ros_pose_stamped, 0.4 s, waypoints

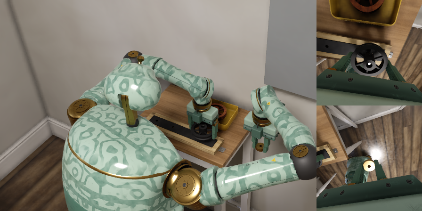R 462 -230 152, 0 0 -100, 13 -99 0, 29. L 466 28 67, -1 0 -100, 13 -99 0, 92. Base. Camera -486 -813 1294, 50 57 -65, 69 -71 -9
right_pose: {position: {x: 0.4619, y: -0.2304, z: 0.1523}, orientation: {x: -0.998, y: -0.067, z: 0.002, w: 0.002}}
right_gripper: {position: 0.0289}
left_pose: {position: {x: 0.4655, y: 0.0279, z: 0.0666}, orientation: {x: 0.998, y: 0.064, z: -0.004, w: 0.002}}
left_gripper: {position: 0.0916}
base: {forward: 0.0000, left: 0.0000, turn_left: 0.000}

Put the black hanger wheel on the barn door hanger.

right_pose: {position: {x: 0.4617, y: -0.2304, z: 0.1523}, orientation: {x: -0.998, y: -0.067, z: 0.002, w: 0.002}}
right_gripper: {position: 0.0191}
left_pose: {position: {x: 0.4660, y: 0.0277, z: 0.0583}, orientation: {x: 0.998, y: 0.064, z: -0.003, w: 0.002}}
left_gripper: {position: 0.0796}
